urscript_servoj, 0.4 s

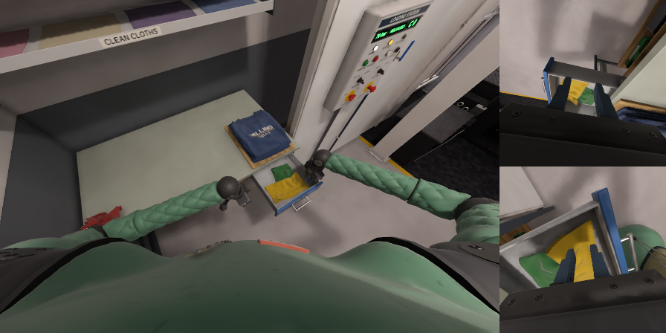R joints 29 56 -65 103 54 -69 -66, 585 -348 786, -2 5 -100, -93 -36 0, 26. L joints 15 37 -62 129 25 -78 12, 430 12 896, 20 -32 -93, 85 53 0, 40. Torso joints 920. Base. Head 0 58. Camera 129 -3 1665, 52 0 -85, 0 -100 0
servoj([0.4980, 0.9749, -1.1347, 1.7972, 0.9492, -1.2034, -1.1437]) # right
rq_move(195) # right
servoj([0.2534, 0.6487, -1.0895, 2.2495, 0.4390, -1.3631, 0.2145]) # left
rq_move(163) # left
set_torso([0.920])
set_base([0.000, 0.000, 0.0000])
set_head([-0.0017, 1.0127])

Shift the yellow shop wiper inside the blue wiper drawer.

servoj([0.4831, 0.9532, -1.0934, 1.8006, 0.9305, -1.2365, -0.9136]) # right
rq_move(188) # right
set_base([0.000, 0.000, -0.0004])
set_head([-0.0027, 1.0104])
